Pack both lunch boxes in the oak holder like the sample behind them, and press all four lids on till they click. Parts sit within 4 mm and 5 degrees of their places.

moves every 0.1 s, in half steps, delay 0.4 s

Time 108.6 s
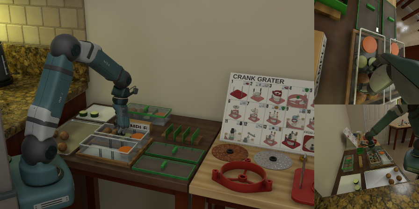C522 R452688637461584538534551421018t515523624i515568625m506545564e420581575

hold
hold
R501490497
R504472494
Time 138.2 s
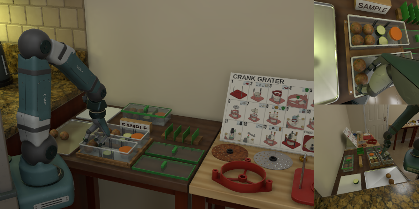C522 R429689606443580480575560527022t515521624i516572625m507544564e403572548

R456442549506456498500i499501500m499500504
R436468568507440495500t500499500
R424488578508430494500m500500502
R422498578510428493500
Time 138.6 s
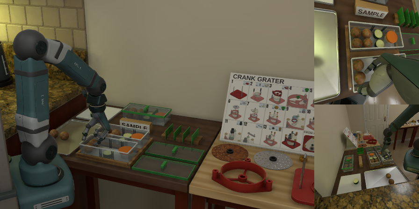C522 R428679608445580477574559532024t515520624i516574625m507543570e399571542

R420502577510428493500
R420506577510428493500
R422518572510432493500
R429534564510440493500
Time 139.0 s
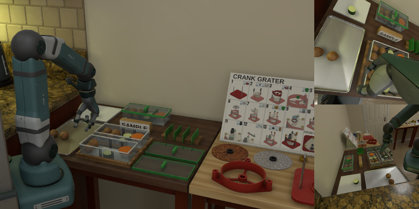C522 R417673619459583462558556560025t515519624i515575625m506543573e400572545

R449544543507458497500
R471546523504478498500
R488530507
R494512502502498499500
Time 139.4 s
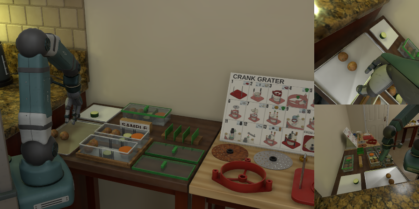C522 R403674634485587453522549584025t515519624i515575625m507543574e400573556

hold
hold
R497512497t500497500i500503500
R493524494
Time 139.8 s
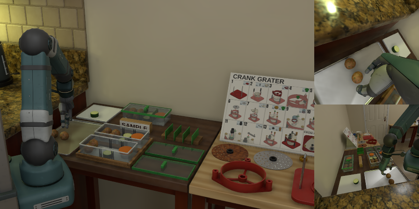C522 R396682641497589454505546589025t515519624i515575625m507543574e399575564

R494530496
R497532497
R499528498
R499522498
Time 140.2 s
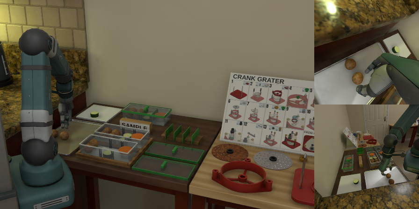C522 R396684640497589455505546589027t515518624i515576625m507543574e399575565

R500514500
hold
hold
hold
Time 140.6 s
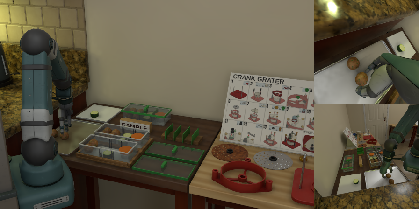C522 R395689640497589454505546589029t515516624i515577625m507543574e399576568

R500500500500500500500t500505500i500496500
hold
Rt500505500i500496500
Rt500504500i500496500
hold
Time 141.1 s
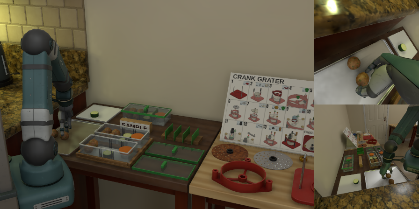C522 R395691640497589455505546589029t515516624i515577625m507543574e399576569

Rt500499500i501500500
Rt501503500i501497500m500500499
Rt501505499i501495499m500500497
Rt500506499i500494499
Rt500506499i500494499m500500497
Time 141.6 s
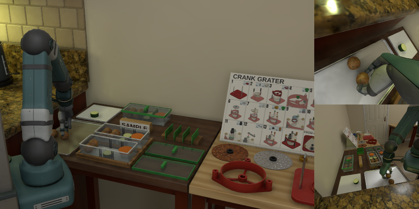C522 R395691640497589455505546589021t515521624i515573625m507543574e399576569

Rm500500497
Rm500500497
Rm500500497
Rt500506499m500500497
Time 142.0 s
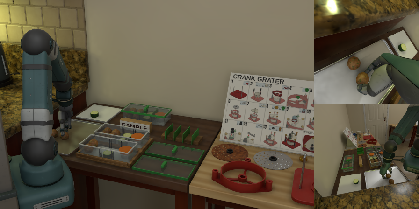C522 R395691640497589455505546589020t515522624i515571625m507543571e399576569

R500490500
R500472500m500501498
R501448497500502500500
R505426496500504500500
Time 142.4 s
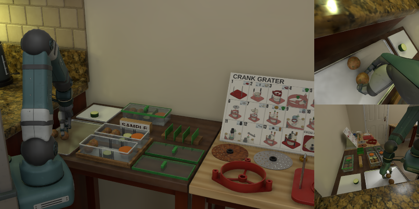C522 R395691640497589455505546589019t515523624i515571625m507543568e399576569

R522422484498514501500
R549436462494534502500
R570460444492550506500
R581482435492558506500
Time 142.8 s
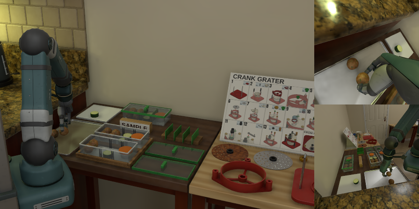C522 R395681640496589455506545589019t515523624i515571625m507544565e399574563

R586494431492560506500
R587500429489560505500
R589502428490560507500
R589504428492562506500
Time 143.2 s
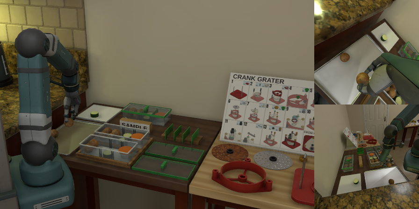C522 R407672630478587455532550581019t515524624i515571625m507544565e400572550

R585504429492560506500
R580508432492556506500
R567514443493546505500
R546522459497534503500i501494499m500500499
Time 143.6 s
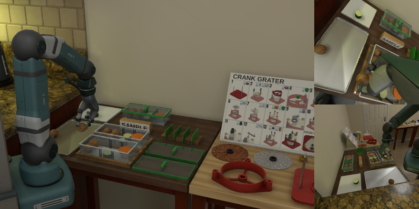C522 R422671617459583463558555560019t515524624i515571625m507544565e400572544

R525520477498520501500
hold
R504502498
hold
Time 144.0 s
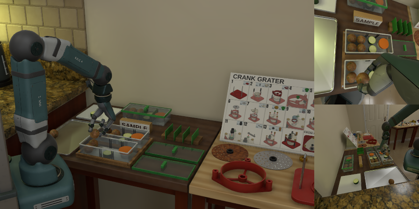C522 R437674604444580478574560530018t515524624i515570625m507544565e399571542

hold
R500520500
R501540502
R501550502
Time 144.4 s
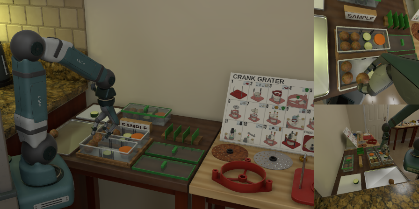C522 R438675603443580480575560527018t515524624i515570625m507544564e399571542

R500550500
R498544496
R498534496
R498518496
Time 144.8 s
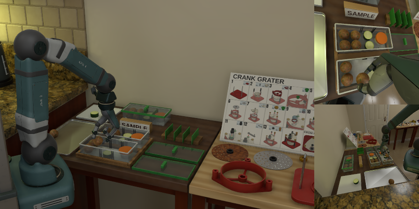C522 R439682603443580479575560527018t515524624i515570625m507544564e402572546

hold
hold
hold
Rt500503500i500497500
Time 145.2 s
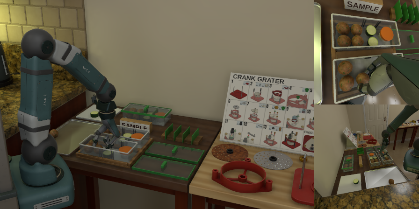C522 R438689603443580479575560527018t515524624i515570625m507544564e405572550

Rt500499500i500500501
Rt500498500i500502500
Rt500497500i500503500
Ri500502499
hold
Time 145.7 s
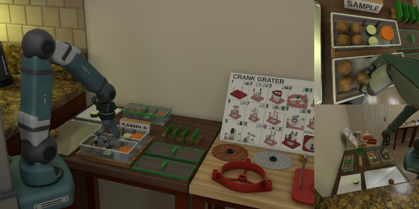C522 R438689603444580480575560527019t515523624i515570625m507544564e405572550

hold
Rt500499500i500501500m500499504
R503488501i500502501m500500506
R503470501t500499500m500500506
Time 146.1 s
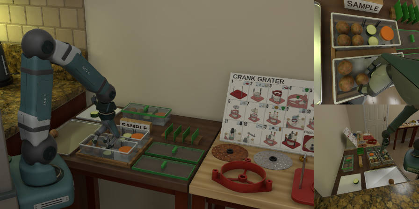C522 R438689603444580480575560527022t515521624i515572625m507544564e405572550

R502446510500496500500m500500505
R497426523502492499500
R491432550505484496500t501499500m500500503
R484458581508476494500
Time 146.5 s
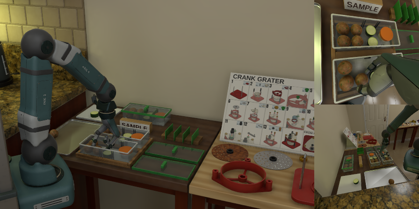C522 R439687603443580479575560527023t515520624i515574625m507544569e405572549

R480482602510468493500
R477494610512466493500
R475498610512466493500
R474500613512466493500
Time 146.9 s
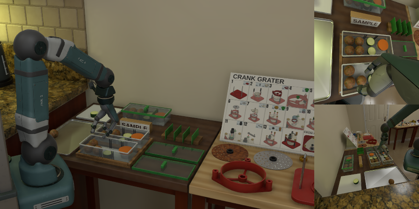C522 R437674610447582477574558535024t515519624i515574626m507544573e401572545

R474502613514466492500
R473500611514466492500
R474500609514468492500
R475502610514468492500
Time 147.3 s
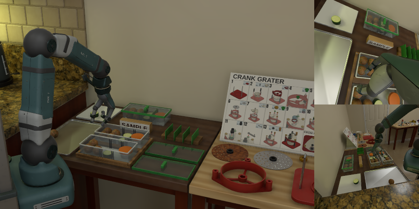C522 R433673635459587471563550559025t515519624i515574626m507544574e406574558

R473502611513466490500
R473500611515466489500
R475502610515468489500
R474502609515468489500
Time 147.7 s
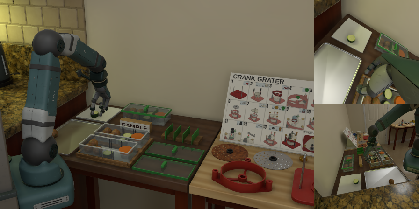C522 R429673658472591471549540577025t515519624i515574626m507544574e408578572

R475512606512468488500
R477526599512470488500
R483540579511476491500
R488548549508486494500
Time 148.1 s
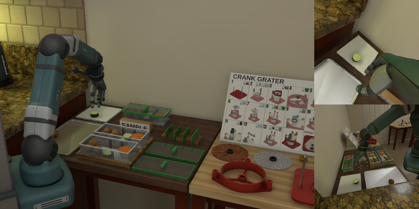C522 R425673679484595473534531589025t515519624i515574626m507544574e408583583

R496540521
R498522505
hold
hold
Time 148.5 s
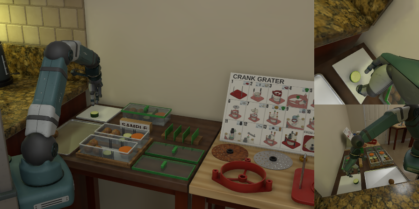C522 R421679697496597478517522596025t515519624i515574626m507544574e408592596

hold
R497508499t500495500i500505500
R494516496
R494524496
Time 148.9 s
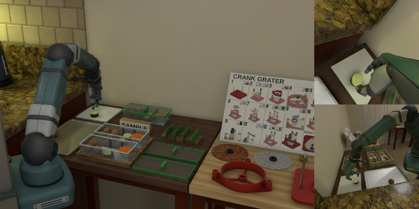C522 R421683699496598479516521596025t515519624i515574626m507544574e408595599

R497526497
R497530499
R497528499
R499518498
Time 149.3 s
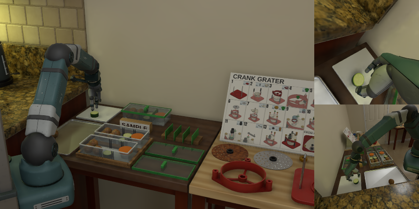C522 R420686698496598479516521596031t515515624i515579626m507544574e408595599

hold
R500500500
hold
Rt500506500i500495500
